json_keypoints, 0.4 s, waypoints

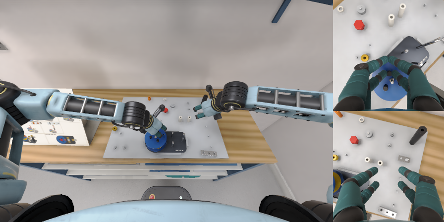R 464 -178 144, 41 12 -90, 26 -97 -1, 42, tips 19 -29 131, 19 29 131, -19 29 131, -19 -29 131. L 401 34 99, 29 -31 -91, -72 -70 0, 0, tips 19 6 130, 19 -7 130, -19 -10 131, -19 15 131. Base. Head 0 52. Camera 129 0 579, 62 0 -78, 0 -100 0
{"right": {"points": [414.4, -192.1, 252.1, 455.6, -148.3, 143.8, 471.6, -208.0, 143.4], "thumb": [18.5, -29.1, 130.9], "index": [18.6, 28.9, 131.2], "middle": [-18.6, 29.2, 131.5], "ring": [-18.6, -29.3, 131.2]}, "left": {"points": [365.6, 70.7, 207.7, 393.6, 27.0, 99.1, 408.0, 41.0, 99.0], "thumb": [18.5, 6.2, 130.2], "index": [18.6, -7.0, 130.3], "middle": [-18.6, -10.4, 131.2], "ring": [-18.6, 14.7, 131.2]}, "base": [0.0, 0.0, 0.000], "head": [0.001, 0.899]}

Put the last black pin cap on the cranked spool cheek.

{"right": {"points": [413.9, -191.3, 252.7, 455.4, -148.0, 144.3, 471.3, -207.6, 144.1], "thumb": [18.5, -29.5, 130.9], "index": [18.6, 30.2, 131.4], "middle": [-18.6, 28.9, 131.5]}, "left": {"points": [366.0, 71.5, 201.5, 394.7, 27.9, 93.0, 408.9, 42.1, 92.9], "thumb": [18.5, 4.3, 129.3], "index": [18.6, -3.4, 128.5], "middle": [-18.6, -4.7, 128.5], "ring": [-18.6, 8.5, 129.3]}}
